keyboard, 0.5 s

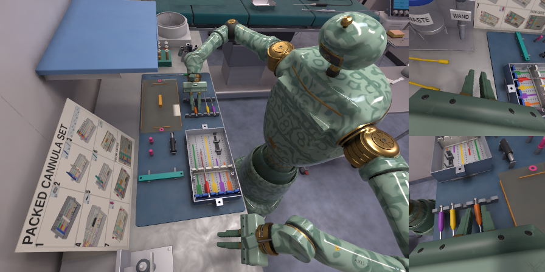R 18 686 642, 11 71 -70, -99 -1 -16, 20. L 104 603 70, -70 71 6, 9 1 100, 14. Base. Camera 727, 7 82 57, 100 -9 0

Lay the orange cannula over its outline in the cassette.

R> d1 f9 s3
